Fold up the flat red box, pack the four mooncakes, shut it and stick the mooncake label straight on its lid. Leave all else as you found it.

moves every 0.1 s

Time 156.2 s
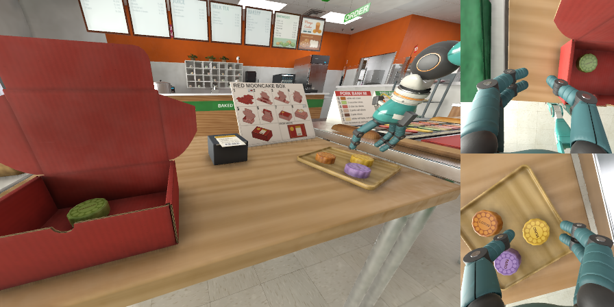C522 R606542364499593536600500503073t500454646i512544647m488545646e622463274 L395523285491595530595500530029t500524646i512478646m488478646e365465203 E483522

R500528499
R500525500
R500515500
R500504500
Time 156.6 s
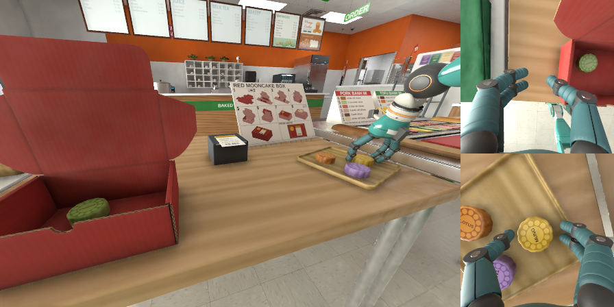C522 R606551364499593536600500503073t500454646i512544647m488545646e621467276 L395523285491595530595500530029t500524646i512478646m488478646e365465202 E483522

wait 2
Rt500504500i500496500m500495500
Rt500505500i500495500
Rt500505500m500495500
Rt500505500i500495500m500495500
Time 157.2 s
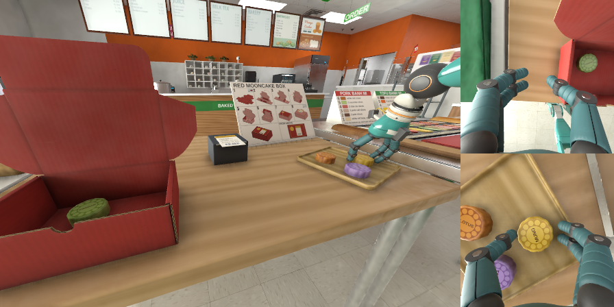C522 R606551364499593536600500503065t500458646i512541647m488541646e621467276 L395523285491595530595500530029t500524646i512478646m488478646e365465202 E483522

Rt500505500i500495500m500495500
Rt500505500i500495500m500495500
Rt500505500i500495500m500495500
Rt500505500i500495500m500495500
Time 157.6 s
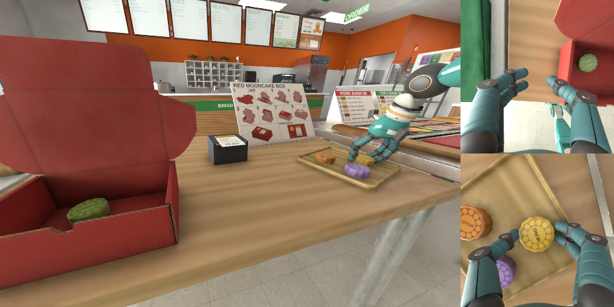C522 R606551364499593536600500503055t500463646i512535647m488535646e621467276 L395523285491595530595500530029t500524646i512478646m488478646e365465202 E483522

Rt500505500i500495500m500495500
Rt500500499i500495500m500500501
Rt500501500i500499500m500499500
Rt500504499i500498499m500497499
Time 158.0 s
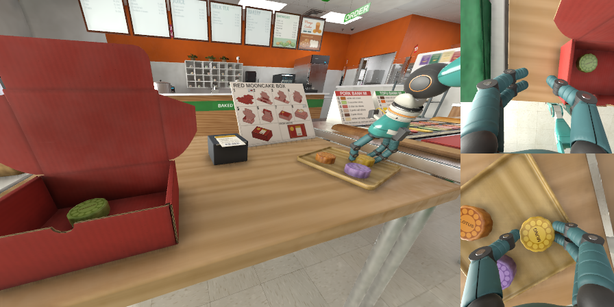C522 R606551364499593536600500503052t500464646i512532647m488534647e621467276 L395523285491595530595500530029t500524646i512478646m488478646e365465202 E483522

Rt500506499m500497499
Rt500505499
Ri500498500
hold
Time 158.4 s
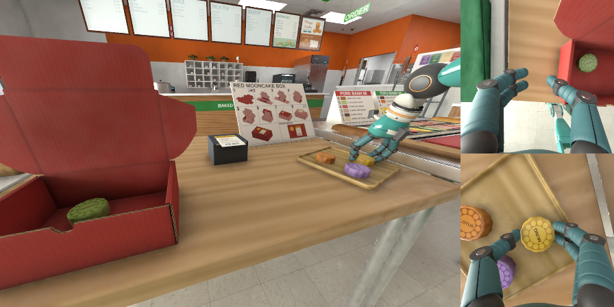C522 R606551364499593536600500503050t500466645i512532646m488534646e621467276 L395523285491595530595500530029t500524646i512478646m488478646e365465202 E483522

Rt500503500
R500498500
R500485500
R498470500
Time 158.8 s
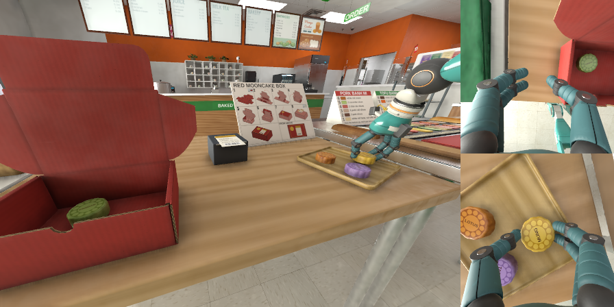C522 R606546364499593536600500503049t500466645i512532647m488534646e622466275 L395523285491595530595500530029t500524646i512478646m488478646e365465202 E483522

R489460496
R479459491
R467464486499499500500
R456473482
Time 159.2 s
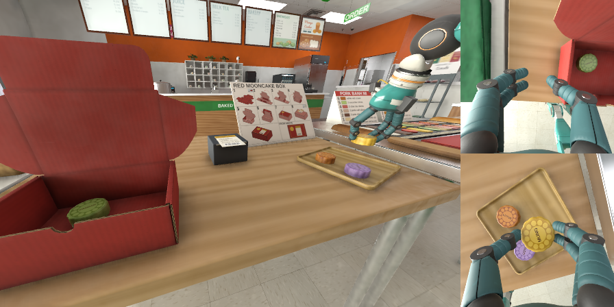C522 R595530360499593536600500503049t500467645i512532647m488533646e623459272 L395523285491595530595500530029t500524646i512478646m488478646e365465202 E483522

R448485479500498500500
R445495477500497501500
R442499476499497501500e492498510
R441499476499498500500
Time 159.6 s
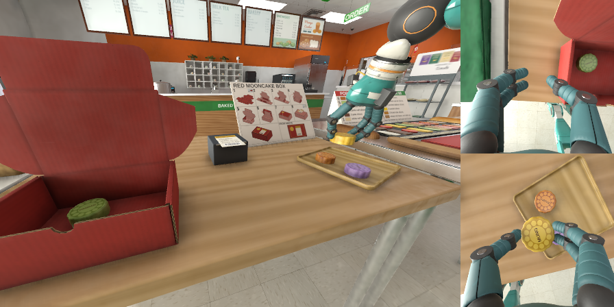C522 R571528350498593536600500507049t500467645i512532647m488533646e622457273 L395523285491595530595500530029t500524646i512478646m488478646e365465202 E483522

R442499476499498500500
R442501476499497500500t500503500i500497500m500497500
R442499477
R443499477500498500500e474505526
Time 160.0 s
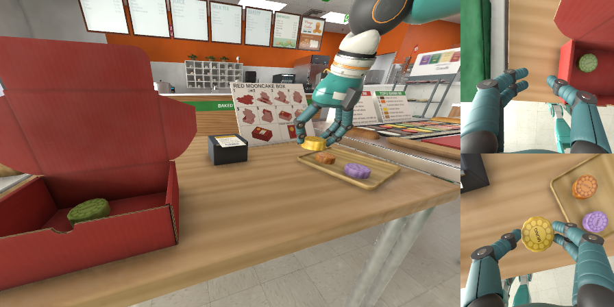C522 R545527340497593536600500510048t500467646i512531647m488533647e614460283 L395524285491595530595500530029t500524646i512478646m488478646e365465202 E483522

R443498477500497501500e470503526
R443499476499497501500t500504499i500497499m500497500
R443498476499498500500
R443499476499498500500
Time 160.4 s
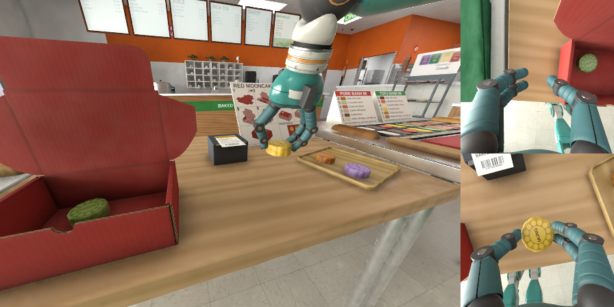C522 R520527329495593535599500513047t500468646i512531646m488532647e599462295 L395524285491595530595500530029t500524646i512478646m488478646e365465202 E483522

R442499477500497500500
R443499478500496500500
R443497477500494500500e447501516
R443497477500493500500e446499512
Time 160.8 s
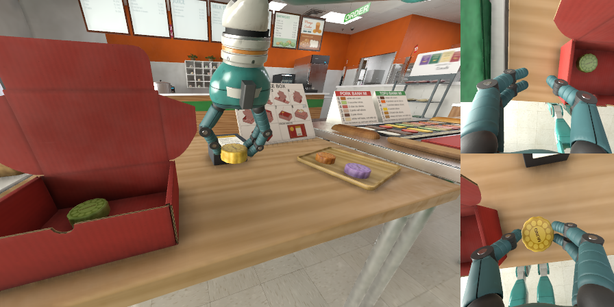C522 R495526319493593535598500520046t500468645i512530646m488532647e577465304 L395524285491595530595500530029t500524646i512478646m488478646e365465202 E483522

R443497478500492500500
R443498480500492501500
R441500484500495501500
R440503488
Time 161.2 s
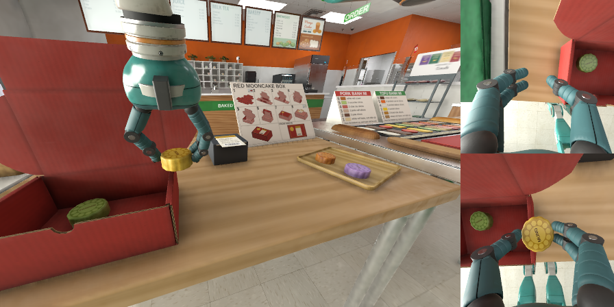C522 R469526312490593534596500529046t500468645i512530646m488532647e552466306 L395524285491595530595500530029t500524646i512478646m488478646e365465202 E483522

R439505490
R443505491
R465503494
R489501498
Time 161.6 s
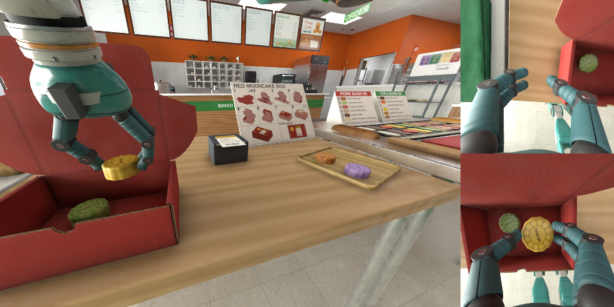C522 R450527308490594534596500529046t500468645i512530646m488532647e530468301 L395524285491595530595500530029t500524646i512478646m488478646e365465203 E483522

R501500501
hold
hold
hold
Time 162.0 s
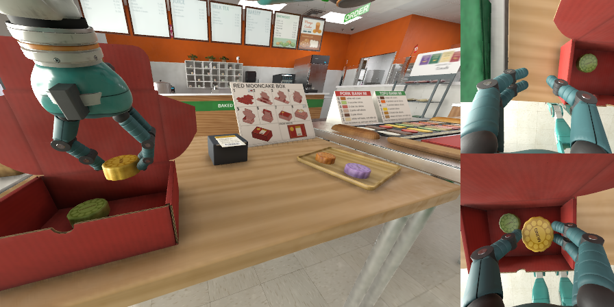C522 R450527309489593534596500529046t500468645i512530646m488532647e530468301 L395524285491595530595500530029t500524646i512478646m488478646e365465202 E483522

R499514504
R498528508
R497534509
R497532508
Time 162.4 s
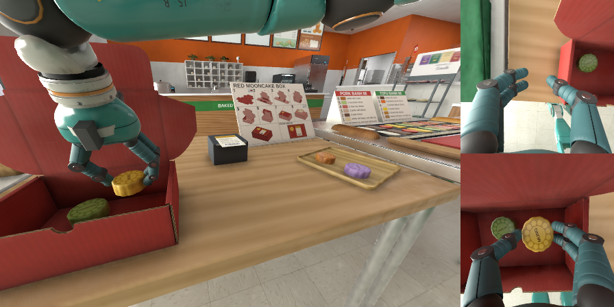C522 R449539312490593534596500529046t500468645i512530646m488532647e529474301 L395524285491595530595500530029t500524646i512478646m488478646e365465202 E483522

R499531504
R500528501
R500522499
R500514499
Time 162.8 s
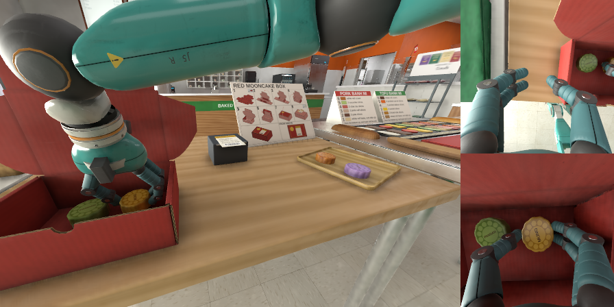C522 R449550312489593534596500529046t500468645i512530646m488532647e528480300 L395524285491595530595500530029t500524646i512478646m488478646e365465202 E483522

R501507500
hold
hold
Rt500502500i500498500
Rt500501500i500499500m500499500
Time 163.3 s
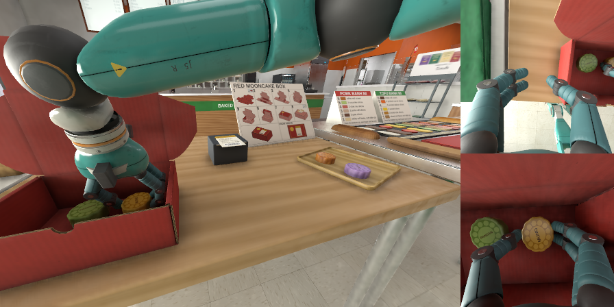C522 R449551312489593534596500529046t500468645i512530646m488532647e528481300 L395524285491595530595500530029t500524646i512478646m488478646e365465202 E483522

Rt500499500i500501500m500501500
Rt500498500i500502500m500503500
Rt500496500i500504500m500504500
Rt500495500i500505500m500505500
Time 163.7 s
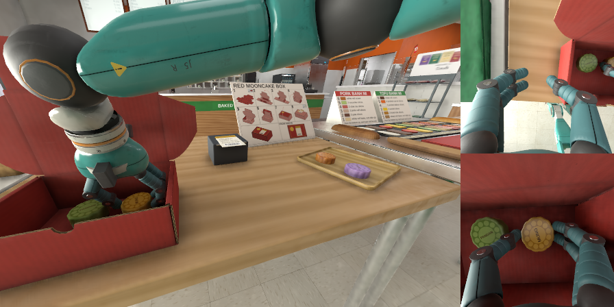C522 R449551312489593534596500529051t500465645i512533646m488535647e528481300 L395524285491595530595500530029t500524646i512478646m488478646e365465202 E483522

Rt500492500i500509500m500507500
hold
hold
hold
hold
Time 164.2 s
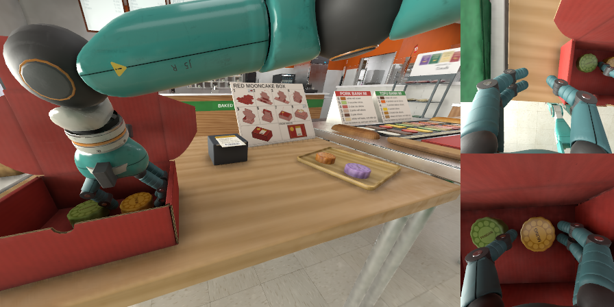C522 R449551312489593534596500529065t500458645i512540646m488540647e528481300 L395524285491595530595500530029t500524646i512478646m488478646e365465202 E483522

hold
R499485500t500496500i500504500m500504500
R500470500
R506461497i500504500m500504500
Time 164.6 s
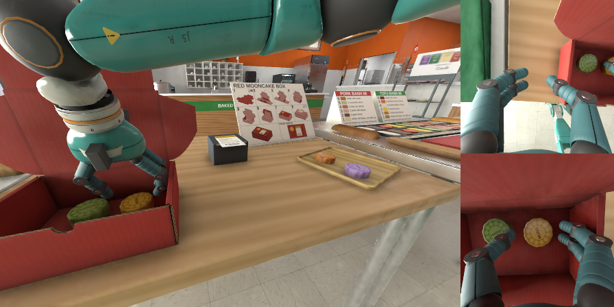C522 R449542312489593534596500529071t500455645i512543646m488543647e529478301 L395524285491595530595500530029t500524646i512478646m488478646e365465202 E483522

R514460493
R525462494t500499500
R536468497
R550479504
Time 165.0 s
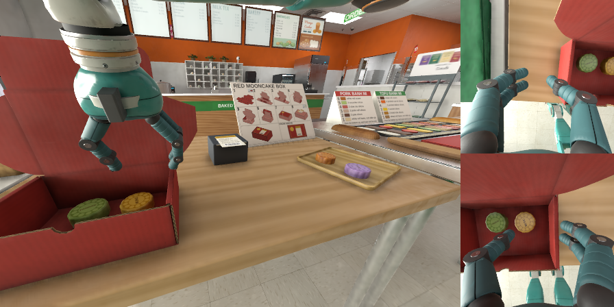C522 R462527310489593535596501529073t500454645i512545646m488545647e540468304 L395524285491595530595500530029t500524646i512478646m488478646e365465202 E483522

R560490510499501499500
R563498516493503498500
R562500521487506496500
R560501525483508495500
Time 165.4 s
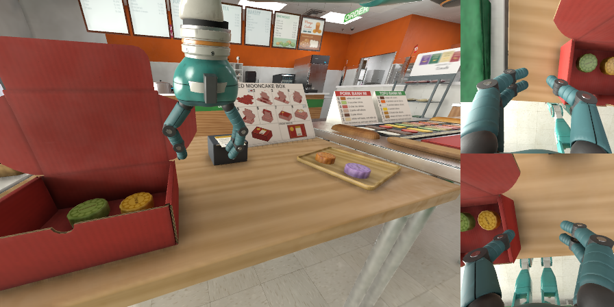C522 R489526317494597523597500523073t500454645i512545646m488545647e565466306 L395524285491595530595500530029t500524646i512478646m488478646e365465202 E483522

R559501528482508496500
R554501534487507497500e538497492
R551500541494506498500
R548500545498505499500
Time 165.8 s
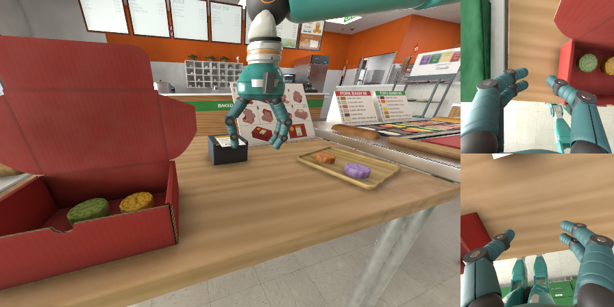C522 R513526333499600507599500513074t500454645i512545646m488545647e582465302 L395524285491595530595500530029t500524646i512478646m488478646e365465202 E483522

R546500545500504500500
R548501543501504500500
R552501538501504500500
R557502530
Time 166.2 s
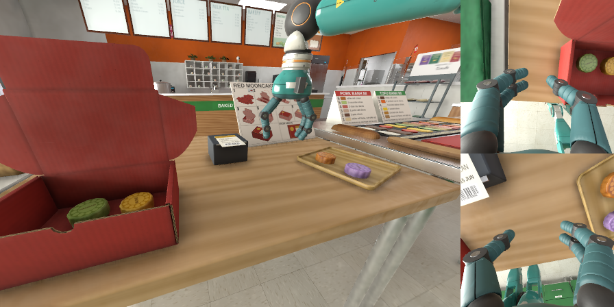C522 R535526350499600507600501507074t500454645i512545646m488545647e592466299 L395523285491595530595500530029t500524646i512478646m488478646e365465202 E483522

R560502523500502499500
R563503520501502499500
R562503519501502500500
R561505520501502500500
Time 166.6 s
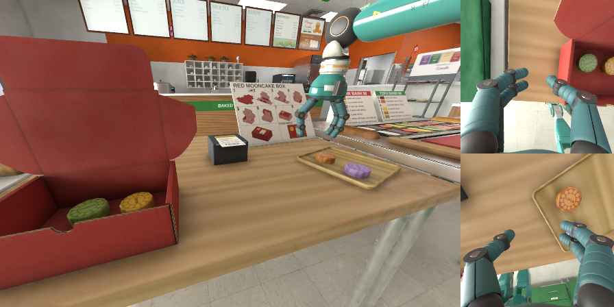C522 R562528359499600507600501505074t500454645i512545646m488545647e603466293 L395523285491595530595500530029t500524646i512478646m488478646e365465202 E483522

R556509522500502499500
R543523527e493510505
R527535529
R513526520501500500500
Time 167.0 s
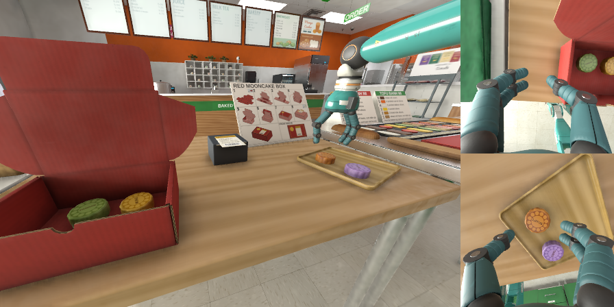C522 R579539369500600506600500503074t500454645i512545646m488545647e601471294 L395524285491595530595500530029t500524646i512478646m488478646e365465202 E483522

hold
R499500501
hold
R499503500
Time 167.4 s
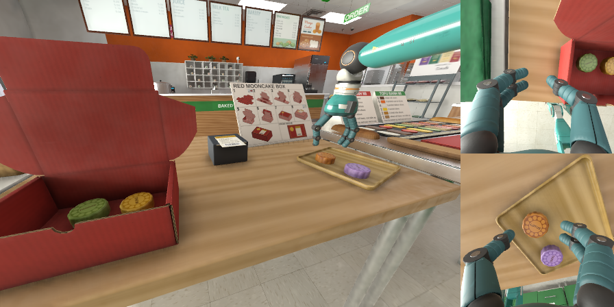C522 R579539370499600507600500503074t500454645i512545646m488545647e600472295 L395524285491595530595500530029t500524646i512478646m488478646e365465202 E483522

R499512500
R499521500
R499526499
R500524500
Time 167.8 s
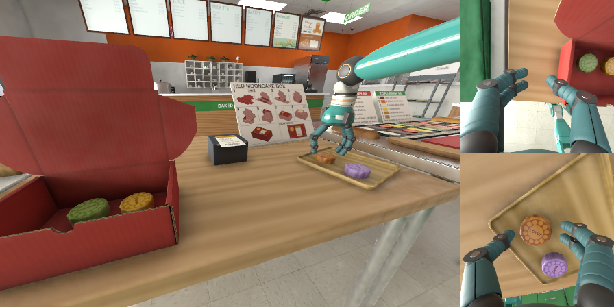C522 R579548370499600507600500503074t500454645i512545646m488545647e599476295 L395524285491595530595500530029t500524646i512478646m488478646e365465202 E483522

R500515500
hold
R500500500
hold
Rt500504500i500495500m500496500
Rt500505500m500495500
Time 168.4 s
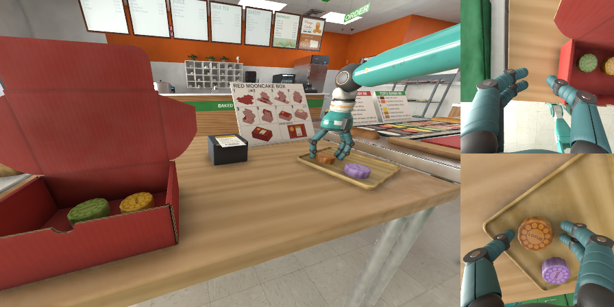C522 R579551370499600507600500503073t500455646i512544646m488544647e598478295 L395524285491595530595500530029t500524646i512478646m488478646e365465202 E483522

Rt500505500i500495500
Rt500505500i500495500m500495500
Rt500505500i500495500m500495500
Rt500505500i500495500m500495500
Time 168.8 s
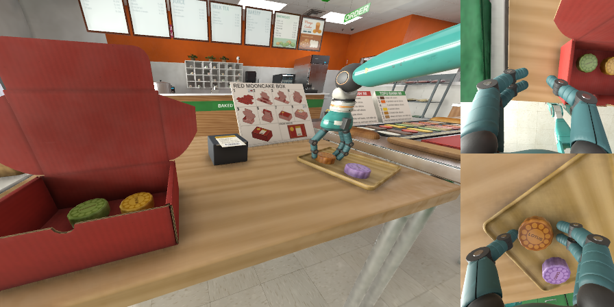C522 R579551370499600507600500503060t500461646i512538646m488538647e598478295 L395524285491595530595500530029t500524646i512478646m488478646e365465202 E483522

Rt500505500i500495500m500495500
Rt500505500i500495500m500495500
Rt500505500i500495500m500495500
Rt500500499i500495500m500499500
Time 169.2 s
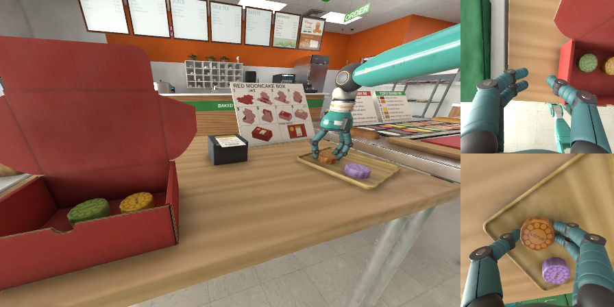C522 R579551370499600507600500503051t500465646i512532646m488534647e598478295 L395524285491595530595500530029t500524646i512478646m488478646e365465202 E483522

Rt500499500i500495500
Rt500503499i500499500m500498499
Rt500506499m500497499
hold
Ri500499500
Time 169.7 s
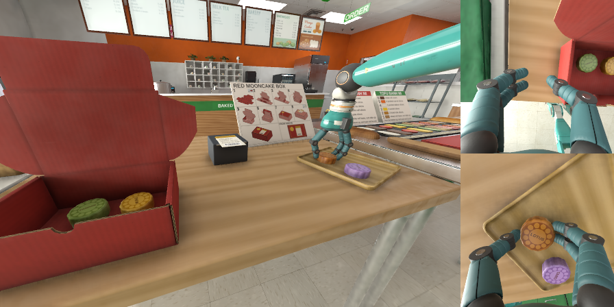C522 R579551370499600507600500503050t500466645i512532647m488534647e598478295 L395524285491595530595500530029t500524646i512478646m488478646e365465202 E483522

Rm500497500
Rt500503500
R500497500
R500485500
R499470499
